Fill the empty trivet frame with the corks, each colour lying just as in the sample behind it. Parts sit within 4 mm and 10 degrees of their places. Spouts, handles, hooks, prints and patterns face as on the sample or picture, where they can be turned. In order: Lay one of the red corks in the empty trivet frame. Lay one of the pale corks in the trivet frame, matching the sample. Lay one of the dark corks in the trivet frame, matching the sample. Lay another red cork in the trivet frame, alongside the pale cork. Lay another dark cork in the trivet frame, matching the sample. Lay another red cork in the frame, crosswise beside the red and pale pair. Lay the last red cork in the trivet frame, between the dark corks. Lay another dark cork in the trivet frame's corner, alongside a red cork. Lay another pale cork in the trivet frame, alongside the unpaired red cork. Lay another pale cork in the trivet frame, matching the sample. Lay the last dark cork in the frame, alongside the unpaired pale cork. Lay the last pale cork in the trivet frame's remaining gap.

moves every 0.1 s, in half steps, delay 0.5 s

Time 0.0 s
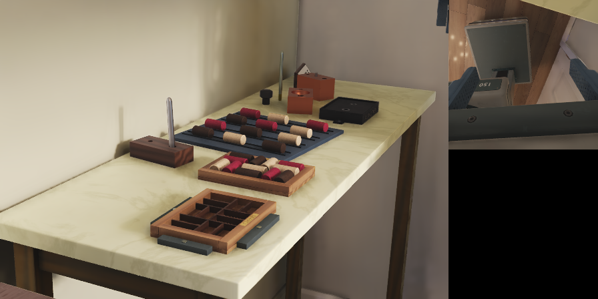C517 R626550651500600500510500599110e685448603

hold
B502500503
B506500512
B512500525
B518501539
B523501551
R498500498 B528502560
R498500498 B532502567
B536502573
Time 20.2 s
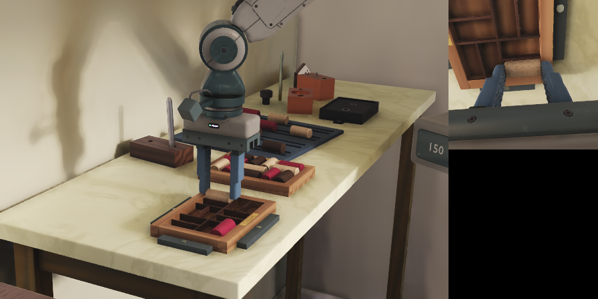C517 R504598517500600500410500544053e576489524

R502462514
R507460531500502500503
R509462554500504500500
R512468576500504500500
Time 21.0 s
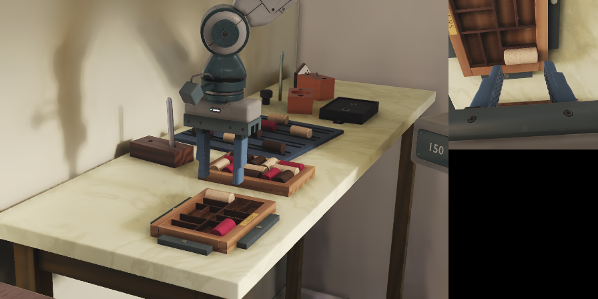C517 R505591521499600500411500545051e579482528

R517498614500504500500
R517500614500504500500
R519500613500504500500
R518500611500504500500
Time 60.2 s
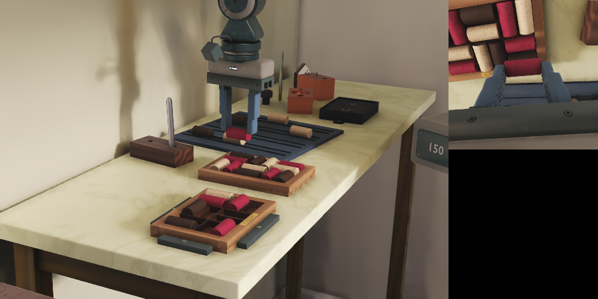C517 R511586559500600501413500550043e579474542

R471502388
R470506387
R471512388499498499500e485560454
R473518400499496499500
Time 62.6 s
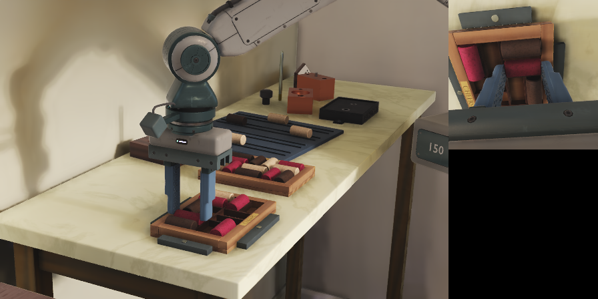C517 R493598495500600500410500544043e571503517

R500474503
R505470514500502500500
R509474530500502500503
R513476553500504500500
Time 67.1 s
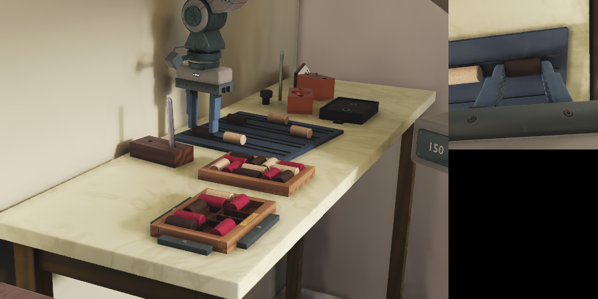C517 R494598608500600500418500558043e557490569

R512462448500530500500
R516470429500536500500
R520480409499538499500e530480432
R523486398499538499500
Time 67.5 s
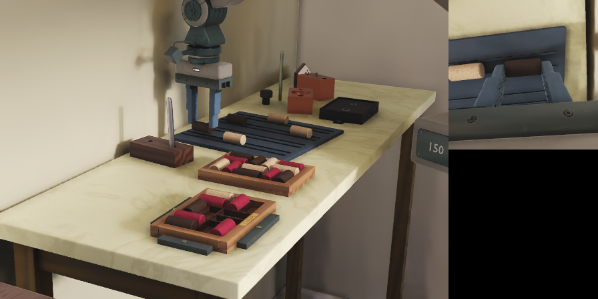C517 R495593607500600500420500559043e559488568

R525492391500538500500
R525496391500538500500
R523498392500538500500
R525500394499538499500
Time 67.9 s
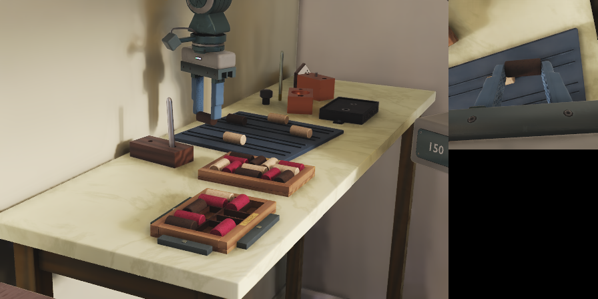C517 R498587593500600500436500577043e565482558

R525500394499538499500e537502431
R523500392500538500500
R525500391500538500500
R526500392500538500500
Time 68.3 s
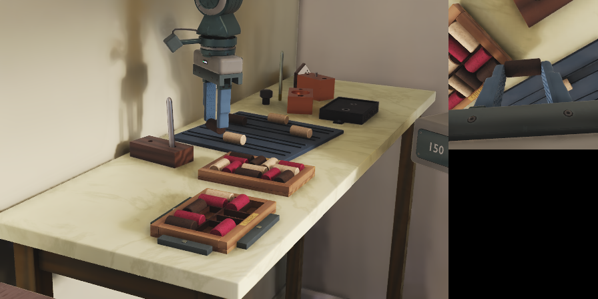C517 R503586571500600500459500591043e572479544

R525500394499538499500
R523504392499538499500
R523508392500538500500e540522440
R523512395500538500500
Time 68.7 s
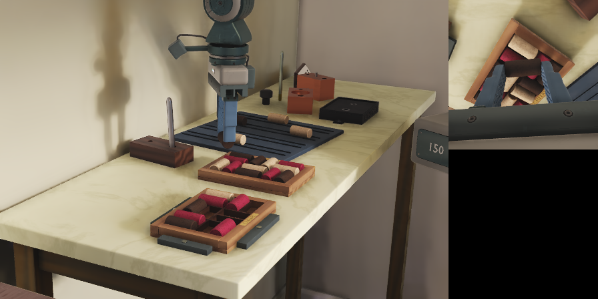C517 R508586548500600500485500599043e580480530

R521516405500538500500
R518522422500538500500
R513528443499534501500
R509534462499526501500
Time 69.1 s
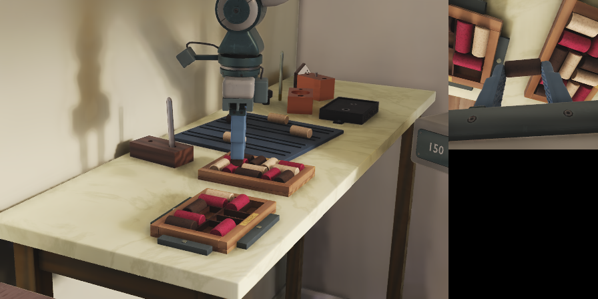C517 R512586526500600500513500599043e588483518

R504524483500514500500
hold
hold
hold
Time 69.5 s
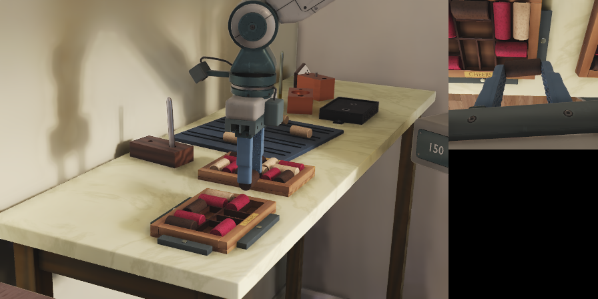C517 R516591509500600500538500593043e593489509

hold
R500504500
R501510499
R501514499
R500516500
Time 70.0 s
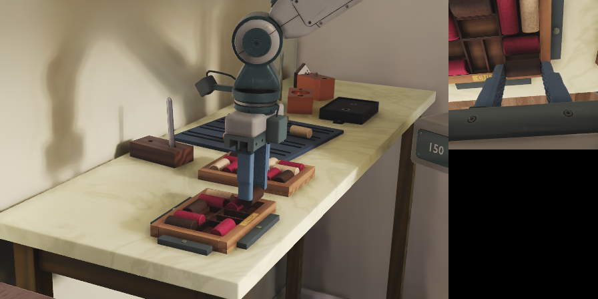C517 R517594507500600500544500590043e593491507

R499514501
R499514501
R500508500
R500504500500500500510
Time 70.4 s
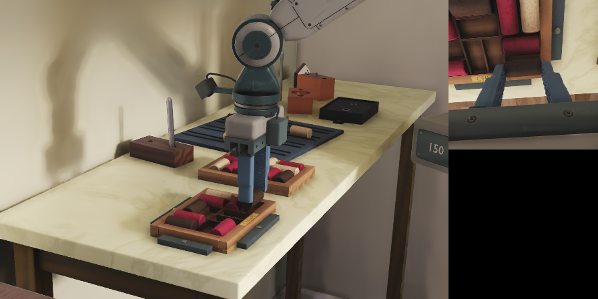C517 R517595507500600500543500590043e593491507

R500502500500500500505
hold
hold
R500496500
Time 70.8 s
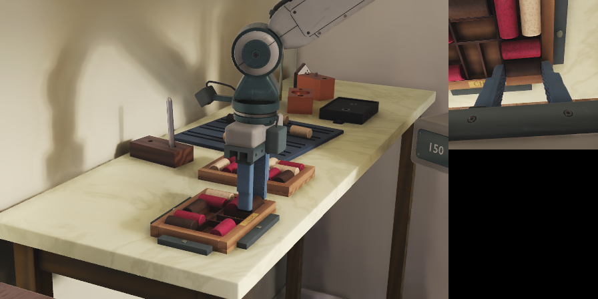C517 R517598507500600500543500590043e592493507

R500486500
R501472501e510488502
R505462514500490500500e514476509
R510458532500480500503e512464522
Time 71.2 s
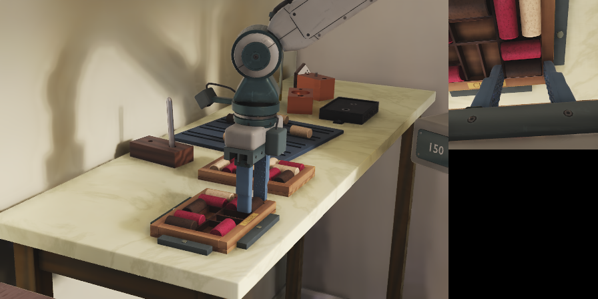C517 R517599507500600500544500590048e592493506

R514462557500472500500e510454534
R518468576500466500500e505448544
R524476595500462500500e502446552
R529484606500462500500e499448558
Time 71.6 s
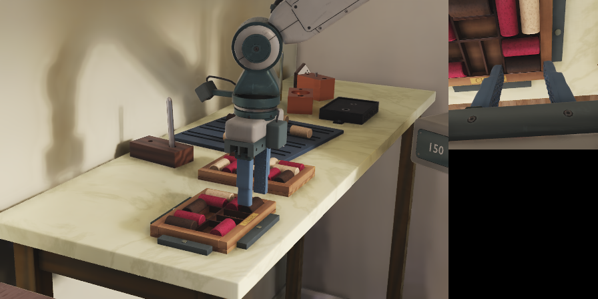C517 R517594508500600500541500591048e593490507

R532490612500464500500e496454561
R530496613501462499500e492458562
R530498613501462499500e490464563
R530500613501462499500e489468565
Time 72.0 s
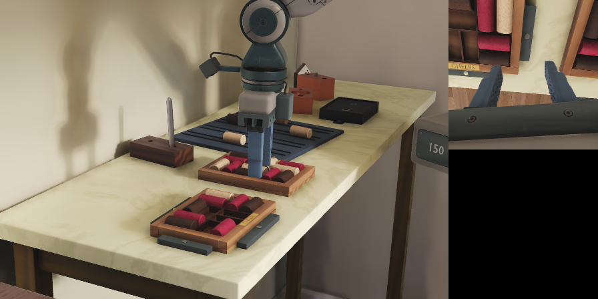C517 R521587522499600500519500598051e595480516

R530500613500464500500e488470567
R530500613500462500500
R530498613500462500500
R532498612501462499500
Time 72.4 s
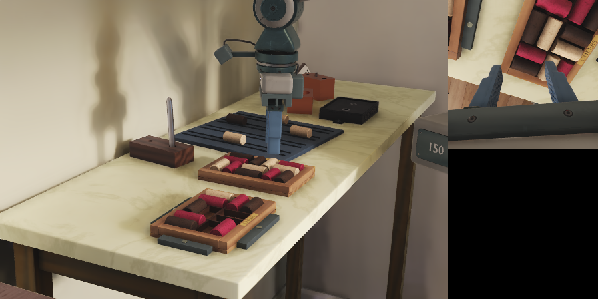C517 R527586546500600500493500600051e593471529

R530500613501464499500
R529502612500462500500
R529506612500462500500
R530510610501462501500e483498562
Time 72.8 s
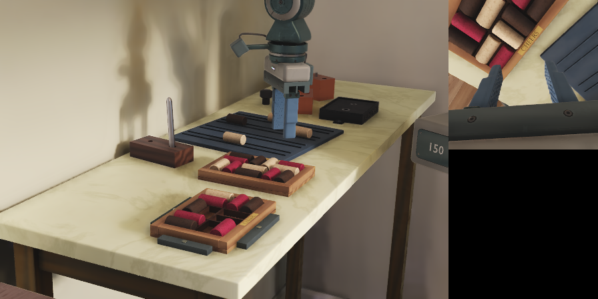C517 R534586569500600499466501594051e591465544

R527514600503462500500
R522518583501464499500
R516524559500468500500
R511528539500476500500
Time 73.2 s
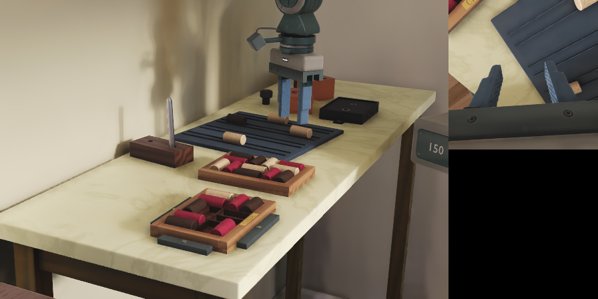C517 R540586592500600499443501582051e588462559

R506518519500486500500
hold
R500500500
hold
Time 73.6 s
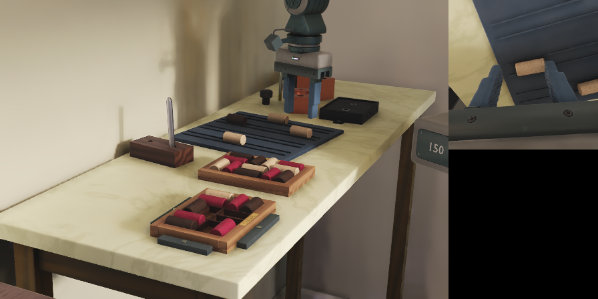C517 R545590609500600500424500565051e584463570

R500502500
R499512499
R499524499
R499526499
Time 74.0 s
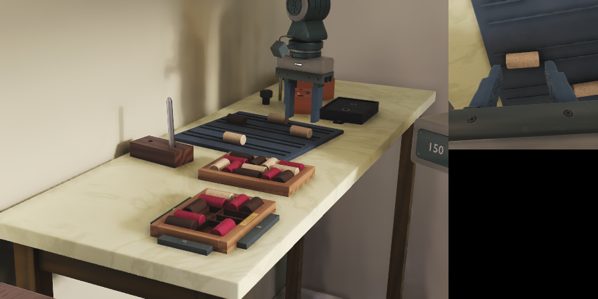C517 R545592612500600500420500560051e583464573

R500520500
R501512499
hold
hold
hold
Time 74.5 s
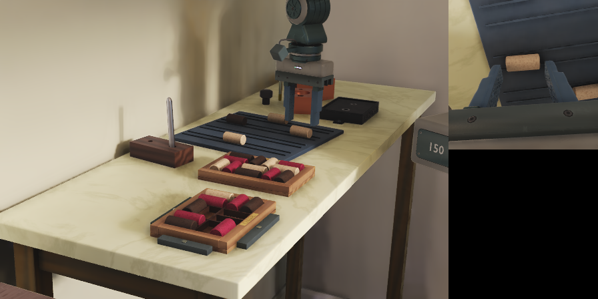C517 R545596612500600500420500560051e580466574

R499500501500500500487
hold
R500500500
hold
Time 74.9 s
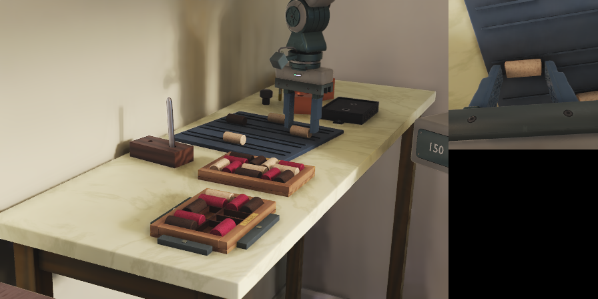C517 R545598611500600500420500560051e579467574

R500492500
R500480500500500500494
R498468491500504500500
R494462478500512500500
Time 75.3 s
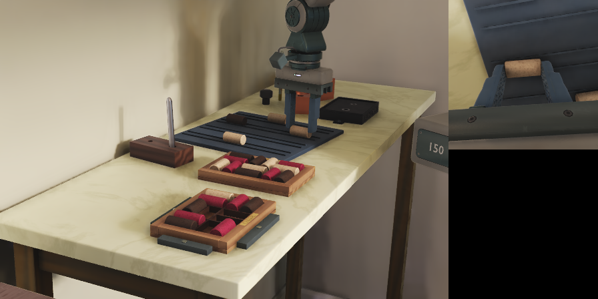C517 R545598612500600500420500560043e579467574

R485460460500520500500
R477466437500528500500
R470474417501530499500
R465484402501532499500e513504428
R462490394500532500500e509510427
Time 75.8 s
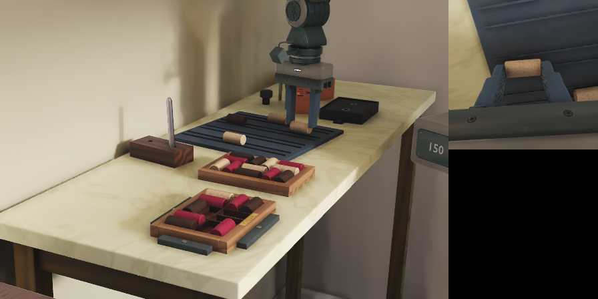C517 R545593611500600500421500562043e583464571

R461496389499532501500e509512430
R463498391499530501500
R461500392500530500500
R461500392500532500500
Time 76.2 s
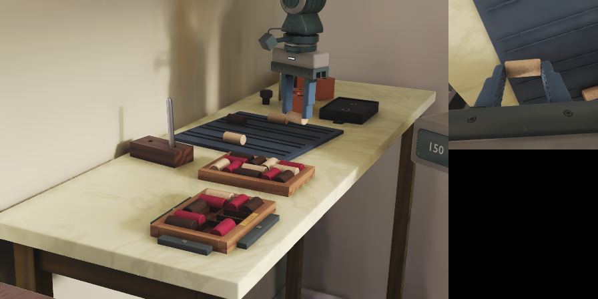C517 R540587597500600500435500576043e587463559

R460500391500532500500
R461500392499532501500
R463500391499530501500e503534435
R463500391499532501500e502538434
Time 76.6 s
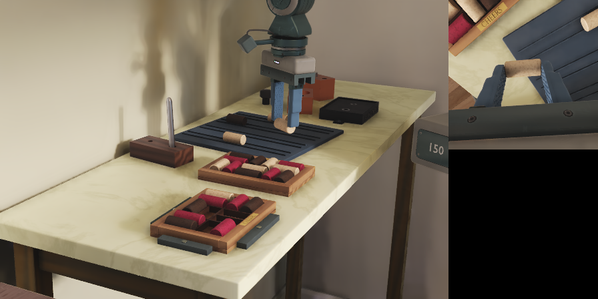C517 R532586574500600500453500588043e589466545

R460500391500532500500e500542438
R461500392500532500500e498544445
R461500392497530500500e497546446
R461500392499530501500
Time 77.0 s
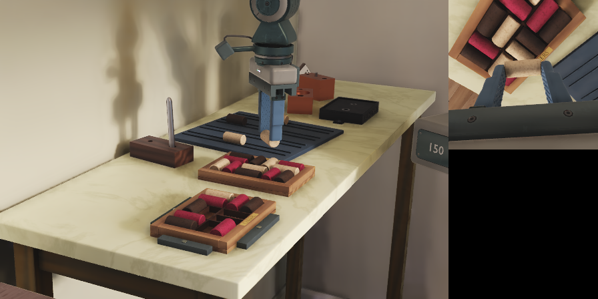C517 R523586549500600500477500597043e589472532

R461502392499532501500
R461506392500532500500
R461508392500532500500
R464516398499530501500
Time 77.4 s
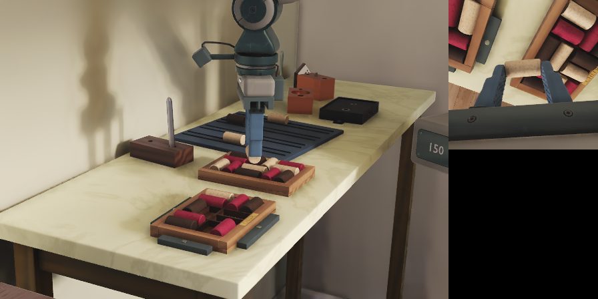C517 R516586529500600501497499600043e589481519

R469520409499530501500
R476526432497528500500
R482534454497524500500
R490530474499516501500
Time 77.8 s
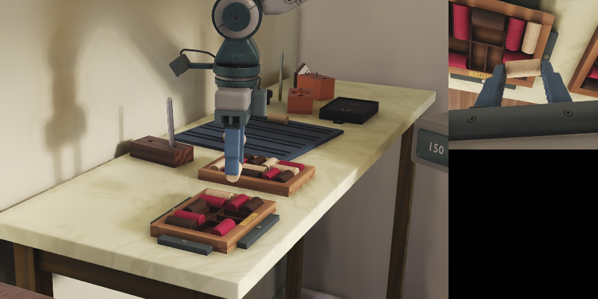C517 R507586507500600501519499598043e587493510

R496516490500508500500
R499502499
hold
hold
